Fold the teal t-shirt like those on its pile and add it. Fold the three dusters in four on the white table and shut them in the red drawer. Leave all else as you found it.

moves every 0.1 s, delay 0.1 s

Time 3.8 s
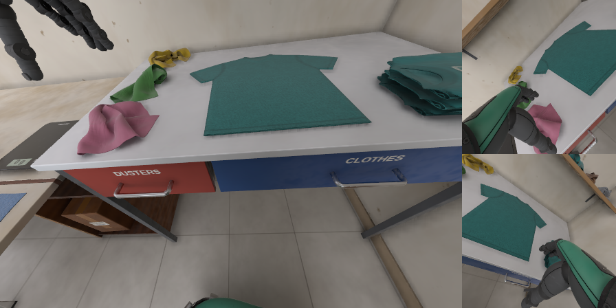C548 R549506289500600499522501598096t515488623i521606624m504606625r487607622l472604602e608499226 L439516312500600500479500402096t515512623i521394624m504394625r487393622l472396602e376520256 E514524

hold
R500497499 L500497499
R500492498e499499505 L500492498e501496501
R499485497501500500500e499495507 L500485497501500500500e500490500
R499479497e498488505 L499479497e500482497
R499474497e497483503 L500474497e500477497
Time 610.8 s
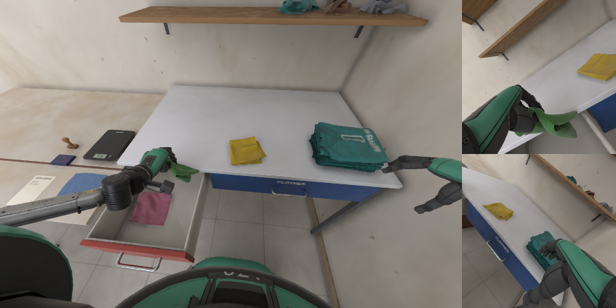C550 R606592293491598515477483596088t515495625i521599625m504598625r487599622l472599605e613538180 L445615330510591540491541409000t505447618i517443626m504430624r487440622l472439609e372549246 E506546

L499513492493503499500
L498521494493503499500
L498526496494503500500
L499526498495502500500
L500525500496502500500
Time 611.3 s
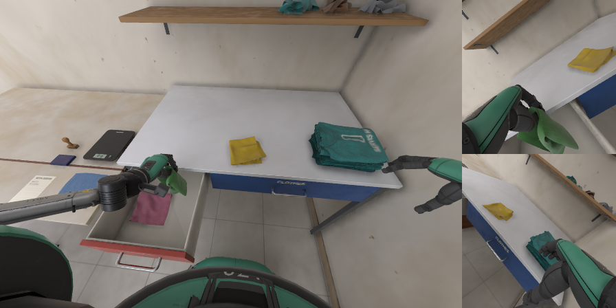C550 R606592293491598515477483596088t515495625i521599625m504598625r487599622l472599605e613538180 L444623326513595529487530406000t507447619i520444626m504430624r487441622l472439609e371547246 E506546

L500523501497502499500
L500522502498501499500
L500522503498501500500
L500521504498501500500
L500513503
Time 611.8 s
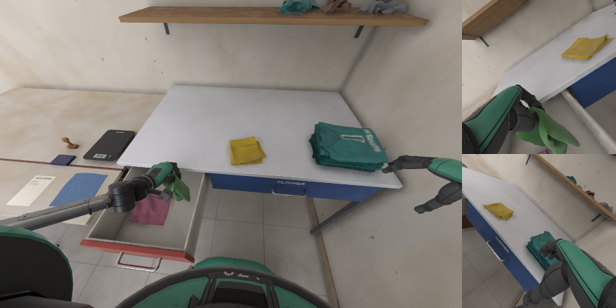C550 R606592293491598515477483596088t515495625i521599625m504598625r487599622l472599605e613538180 L444635326514596523485525405000t507447619i520444626m504430624r487441622l472439609e374558243 E506546

L500505501
hold
hold
hold
hold
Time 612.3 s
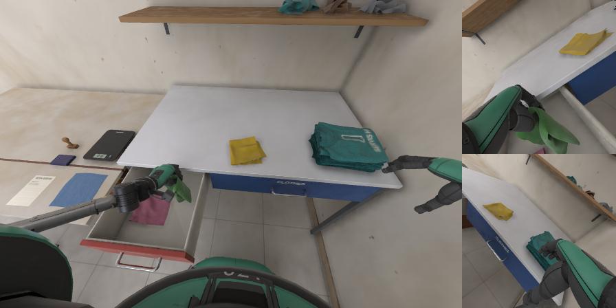C550 R606592293491598515477483596088t515495625i521599625m504598625r487599622l472599605e613538180 L444638327515596522484524404000t507447619i520444626m504431624r487441622l472439609e375562243 E506546

hold
hold
hold
hold
hold
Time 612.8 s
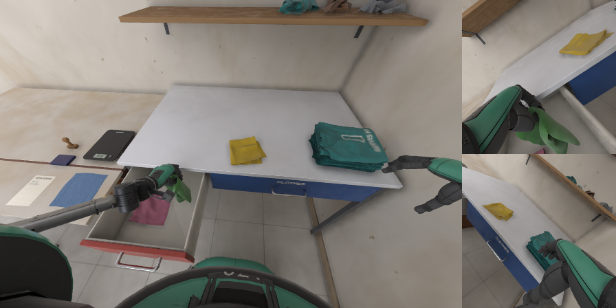C550 R606592293491598515477483596088t515495625i521599625m504598625r487599622l472599605e613538180 L444638327515596522484524404000t507447619i520444626m504431624r487441622l472439609e375562243 E506546

hold
hold
hold
hold
hold
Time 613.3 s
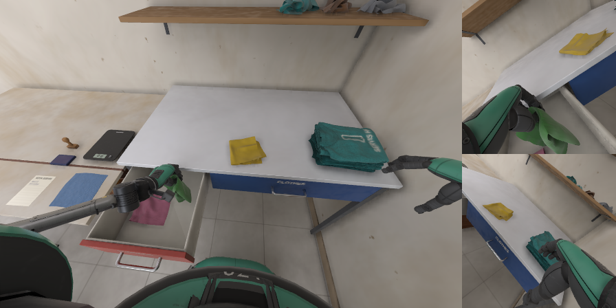C550 R606592293491598515477483596088t515495625i521599625m504598625r487599622l472599605e613538180 L444638327515596522484524404000t507447619i520444626m504431624r487441622l472439609e375562243 E506546

hold
hold
hold
hold
hold
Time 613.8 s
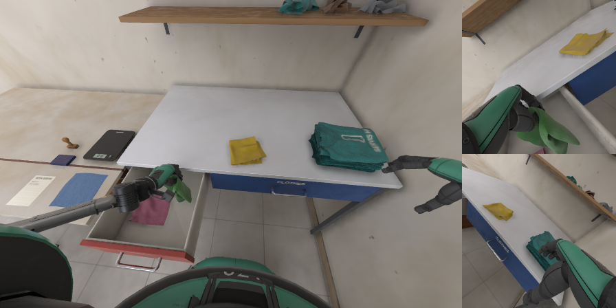C550 R606592293491598515477483596088t515495625i521599625m504598625r487599622l472599605e613538180 L444638327515596522484524404000t507447619i520444626m504431624r487441622l472439609e375562243 E506546

hold
hold
L500499491498494500500
L500500481495488501500
L500500475494485501500e500500497
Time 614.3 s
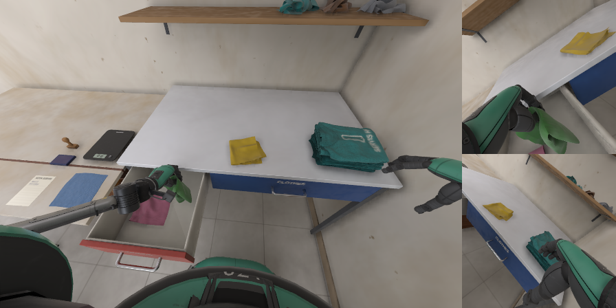C550 R606592293491598515477483596088t515495625i521599625m504598625r487599622l472599605e613538180 L444638325514597521489523403000t507447619i520444626m504431624r487441622l472439609e375562243 E506546

L500501475494485501500
L500501476495485502500m500503500
L500501476494485502500
L499501476494486502500l500501500
L498503474493487502500t511483492i499520492m500503499r500501500
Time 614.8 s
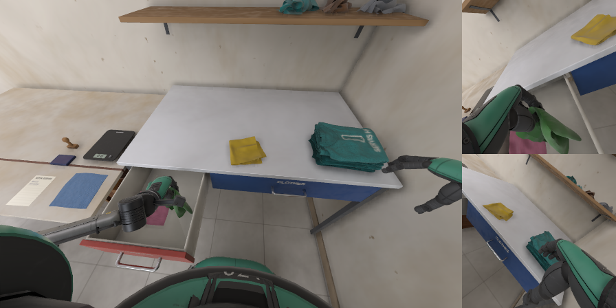C550 R606592293491598515477483596088t515495625i521599625m504598625r487599622l472599605e613538180 L444638313507599515514514402000t507447619i520444626m504431624r487441622l472439609e375564240 E506546

L498504474492487502500
L498506474492487502500t511483491m500504499
L499506479492487502500t510482491r500501500l500501500
L499507485492488503500i497519492
L500508492492492502500
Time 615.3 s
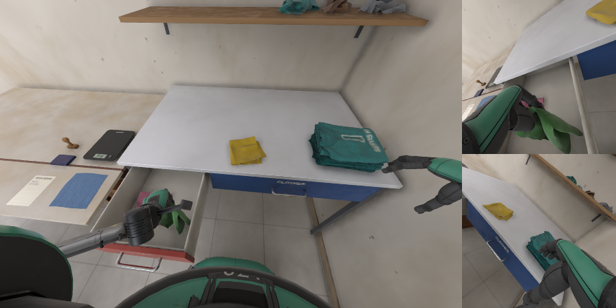C550 R606592293491598515477483596088t515495625i521599625m504598625r487599622l472599605e613538180 L443641300501600503536502407000t508447619i523445626m504431624r487442622l472440609e378570237 E506546

L500510497493497501500
L500512500494499501500i493510495m500505498
L500513501494500501500
L501514504493500501500i495512494
L501514507492501501500i499515493
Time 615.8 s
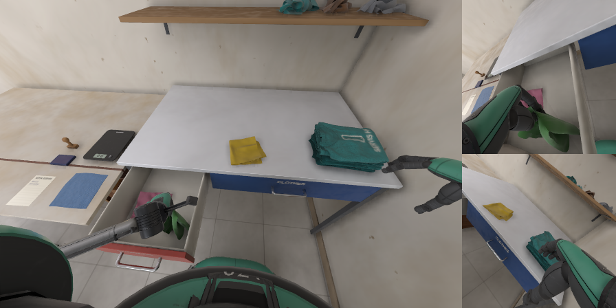C550 R606592293491598515477483596088t515495625i521599625m504598625r487599622l472599605e613538180 L442647299499600492541493409000t503444618i519449625m504429624r487442622l472441609e382577236 E506546

L502514511491500501500
L501514513491500501500
L502514514492501500500i495510495
L502514514492502500500i495508496
L502514515493503500500
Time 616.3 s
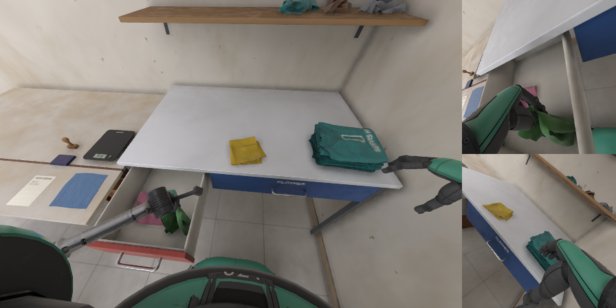C550 R606592293491598515477483596088t515495625i521599625m504598625r487599622l472599605e613538180 L443654304498597477540480411000t507444618i524453623m504429624r487442622l472441609e387584240 E506546

L502515515493503500500i496510495
L502515515493503499500
L502514515494503499500
L502513515494504499500
L502513515494504499500
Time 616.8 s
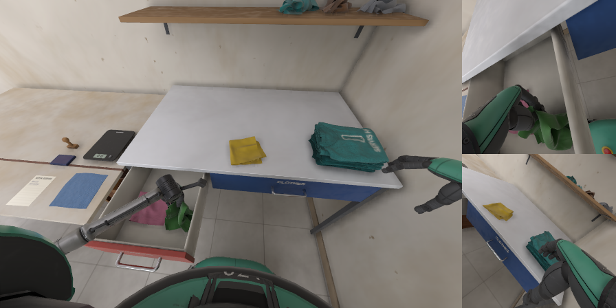C550 R606592293491598515477483596088t515495625i521599625m504598625r487599622l472599605e613538180 L444661311497594465536469412000t507444618i523453624m504429624r487442622l472441609e394590247 E506546

L501512515495504499500
L502511514496503499500
L501510512497503499500
L501509510497503499500
L501507509498503499500
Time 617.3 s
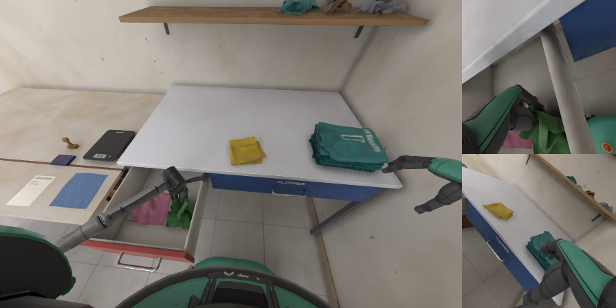C550 R606592293491598515477483596088t515495625i521599625m504598625r487599622l472599605e613538180 L444667318496590457530461413000t507444618i523453624m504429624r487442622l472441609e400593253 E506546

L501506507499503499500
L500505506500503499500
L500504504
L501502503501501499500
hold
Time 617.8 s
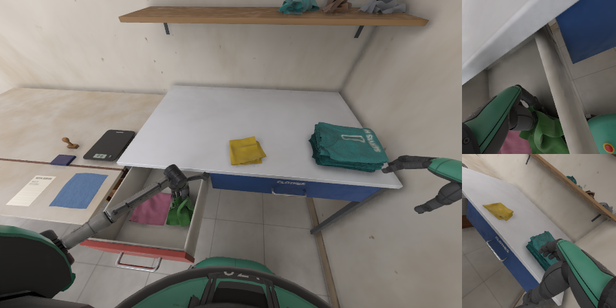C550 R606592293491598515477483596088t515495625i521599625m504598625r487599622l472599605e613538180 L444670321495590456526458413000t507444618i523453624m504429624r487442622l472441609e402594255 E506546

hold
hold
L500500500502501499500t511488494i497509496m500507499e495497500
L500500500503503499500t510501501i497502499m500508500r500500499l500499500
L499500499504504498500t509517505i499492501m500510500r500498500l500498500
L499500499505504498500t509521506i500489501m500510500r500498500
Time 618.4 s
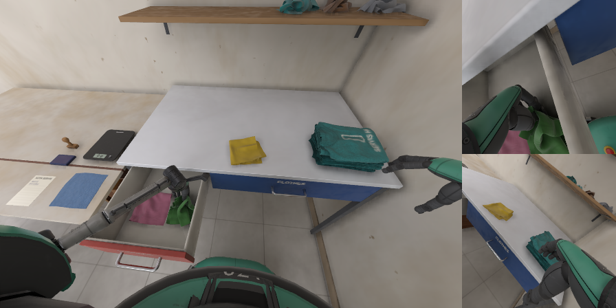C550 R606592293491598515477483596088t515495625i521599625m504598625r487599622l472599605e613538180 L445670321496591459523461411000t506445618i522452624m504430625r487442622l472440609e401593255 E506546

L500500500505504498500t512526506i499484502m501507500r500495500l500495500
L500499501506504498500t511518503m501506499r500499500l500498500
L500499501506504497500t503511501i499491501m500497500r500495500l500495500
L500500501508505497500t499501500i500498500m500497500r500498500l500498500
L500499502509506498500t497501500i500497500m500493500r500494500l500494500
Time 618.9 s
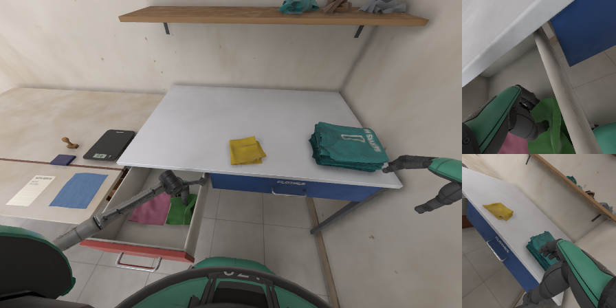C550 R606592293491598515477483596088t515495625i521599625m504598625r487599622l472599605e613538180 L445670321496594467515468406020t518473625i521436626m504440625r487438622l472436609e397591252 E506546

L500499502509506498500t498500500i500499500m500496500r500497500l500497500
L500499504508506498500t499504500i500496500m500494500r500494500l500494500
L500499504508506498500t499501500i500499500m500498500r500498500l500498500
L500499504509506497500t499505500i500495500m500495500r500495500l500495500
L500499504509506497500t500501500i500498500m500498500r500499500l500499500
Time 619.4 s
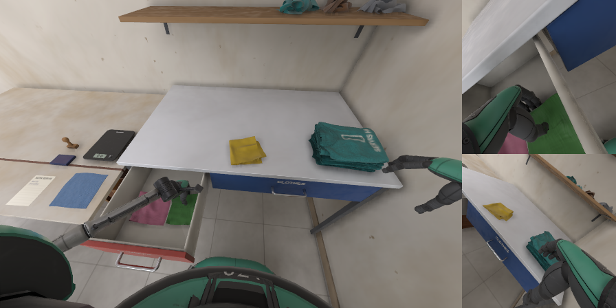C550 R606592293491598515477483596088t515495625i521599625m504598625r487599622l472599605e613538180 L445670323497598482504482402028t515475625i521432626m504432625r487431622l472429609e394589248 E506546

L499499504508507498500t500504500i500495500m500496500r500496500l500496500
L499498504508509499500t500501500i500499500m500499500r500499500l500499500
L498499503508510499500t500504500i500497500m500497500r500496500l500496500
L498499503507509498500l500498500
L498499502504506499500
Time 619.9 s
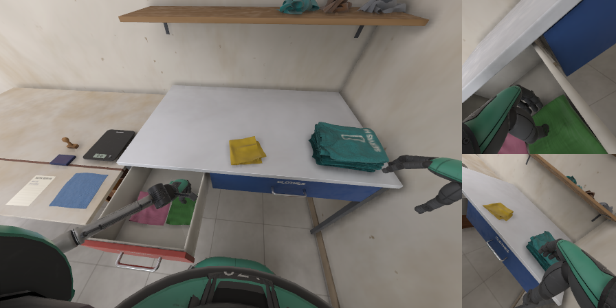C550 R606592293491598515477483596088t515495625i521599625m504598625r487599622l472599605e613538180 L445669326499600496489496401036t515478625i521428626m504428625r487427622l473425609e390586246 E506546

hold
hold
hold
L499493495501501499500i500499500m500499500l500499500
L498486491502502499500t500501500
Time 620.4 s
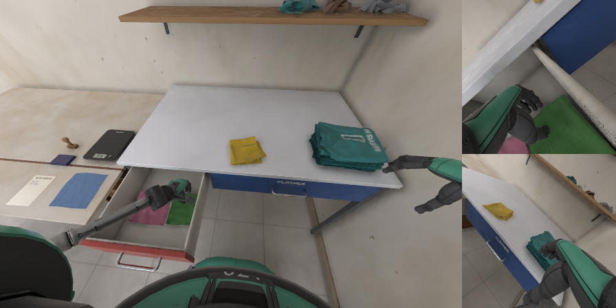C550 R606592293491598515477483596088t515495625i521599625m504598625r487599622l472599605e613538180 L444669326500600500484500401040t515481625i521426626m504426625r487425622l473424609e389585245 E506546

L497479489503503500500m500499500l500499500
L498475490503504500500t500502500i500499500m500499500r500499500l500499500
L499466490503508499500m500499500l500499500
L501459490502512499500t500502500i500498500m500498500r500498500l500498500
L504454490502515499500
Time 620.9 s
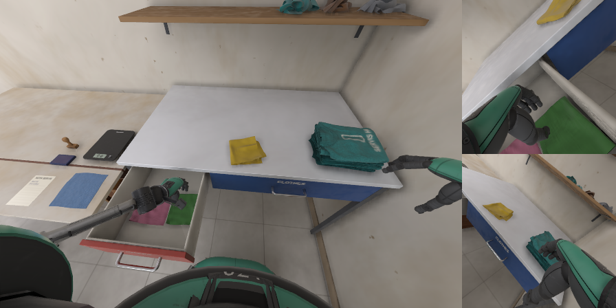C550 R606592293491598515477483596088t515495625i521599625m504598625r487599622l472599605e613538180 L444656321501600505475505403043t515482625i521424626m504424625r487424622l473422609e382576242 E506546

L506453493502516499500
L509456498501516499500
L512461504500516500500t500501500i500499500m500499500r500499500l500499500
L516466509499517501500
L520469513499517500500t500501500m500499500r500499500l500499500
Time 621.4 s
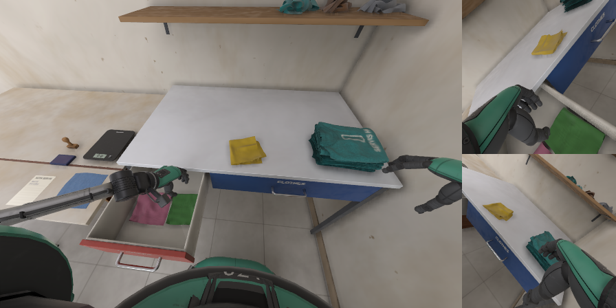C550 R606592293491598515477483596088t515495625i521599625m504598625r487599622l472599605e613538180 L448635320503600506450507414046t515484625i521423626m504423625r487422622l473420609e374557247 E506546

L523473516499517500500
L525476518499517500500t500502500i500499500m500499500r500498500l500499500
L529480521499518501500
L533483524499519501500i500498500m500499500l500498500
L537486527499519502500m500499500
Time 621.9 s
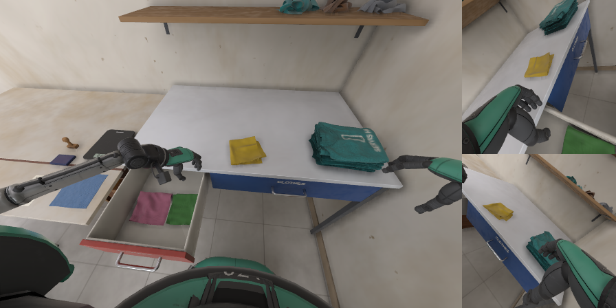C550 R606592293491598515477483596088t515495625i521599625m504598625r487599622l472599605e613538180 L461623329503600503427504432049t514485625i521422626m504421625r487420622l473419609e378562255 E506546

L539488531499519502500t501501500m500498500r500499500
L540490532499519502500m500499500
L538492531499518502500t500501500i500499500m500499500l500499500
L533496529500517502500t500501500
L529499528500515501500t500501500m500499500r501499500
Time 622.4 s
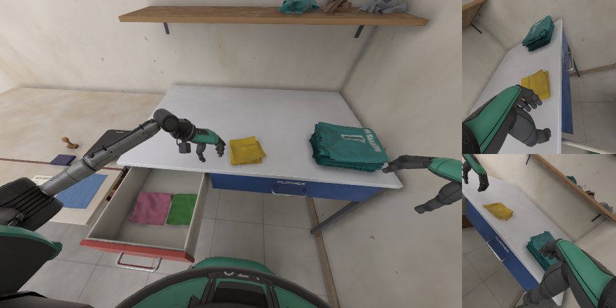C550 R606592293491598515477483596088t515495625i521599625m504598625r487599622l472599605e613538180 L479618344500600499409499459052t515486625i521420626m504420625r487420622l473417609e396575275 E506546

L526500527500514501500
L525501526500514501500t500501500i500499500r500499500
L523502525501514501500
L520503523501513501500
L512502515501508501500
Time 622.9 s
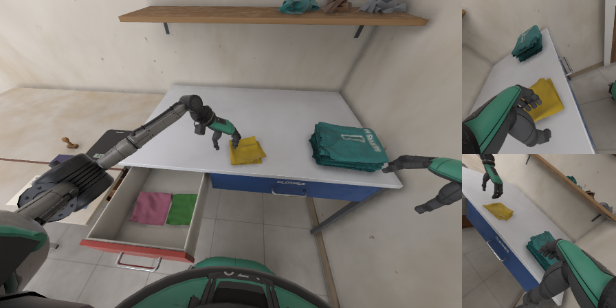C550 R606592293491598515477483596088t515495625i521599625m504598625r487599622l472599605e613538180 L492619357497600499402497483053t515487625i521419626m504419625r487419622l473417609e416576290 E506546

hold
hold
L498499499500500500500
hold
hold
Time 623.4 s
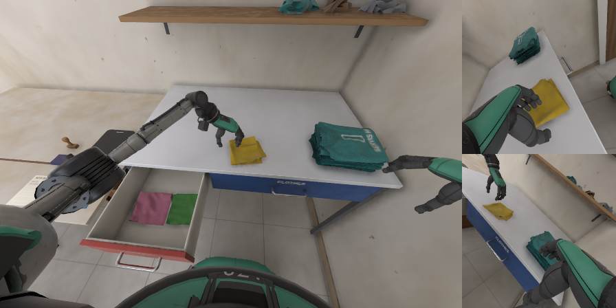C550 R606592293491598515477483596088t515495625i521599625m504598625r487599622l472599605e613538180 L494619360497600499401497488054t515487625i521419626m504419625r487418622l473417609e423574294 E506546

L502507504500501501500
L503514506500503502500
L503518506500504503500
L502516505500503503500
L502515504500502502500
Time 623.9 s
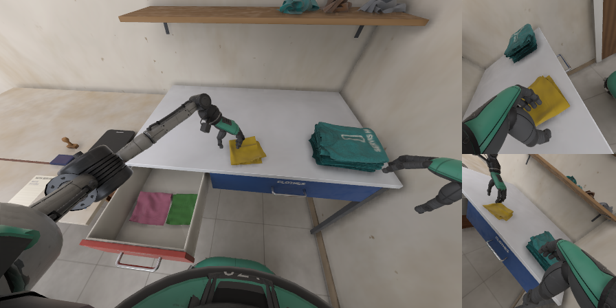C550 R606592293491598515477483596088t515495625i521599625m504598625r487599622l472599605e613538180 L495624362494600499401494492054t515487625i521419626m504419625r487418622l473417609e426574295 E506546

L502514502
L502513501500500501500
L501511501
L501509500
L500508500
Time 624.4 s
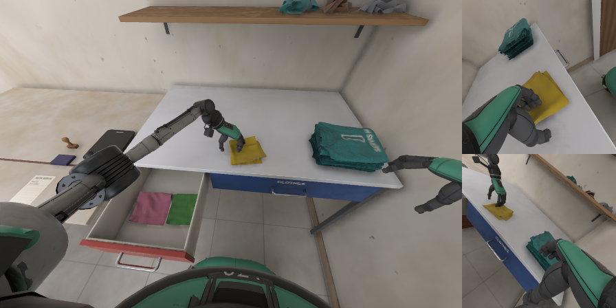C550 R606592293491598515477483596088t515495625i521599625m504598625r487599622l472599605e613538180 L495631363492600499401492493054t515487625i521419626m504419625r487418622l473417609e431575295 E506546

L500506500
L500504500
L500503500
hold
L499502500500500501500m500499500
hold
